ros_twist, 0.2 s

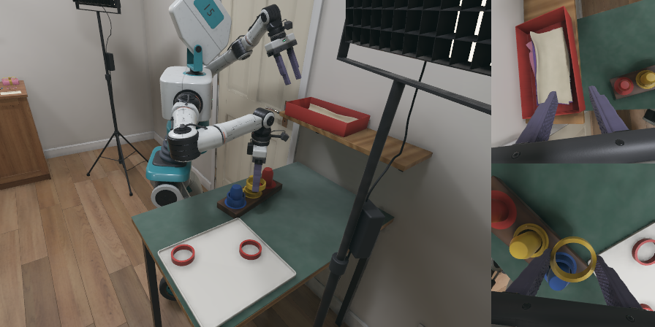R 313 -393 149, 0 -1 -100, -18 -98 1, 74. L 477 -128 490, 44 -19 -88, -80 -54 -28, 55. Base. Camera 120 -1281 723, 14 87 -48, 99 -12 8

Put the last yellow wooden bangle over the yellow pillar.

right_twist: {linear: {x: 0.020, y: 0.205, z: 0.000}, angular: {x: 0.01, y: 0.00, z: 0.27}}
right_gripper: {position: 0.065}
left_twist: {linear: {x: 0.000, y: 0.000, z: 0.000}, angular: {x: 0.00, y: 0.00, z: 0.00}}
left_gripper: {position: 0.055}
cmd_vel: {linear: {x: 0.000, y: 0.000}, angular: {z: 0.00}}
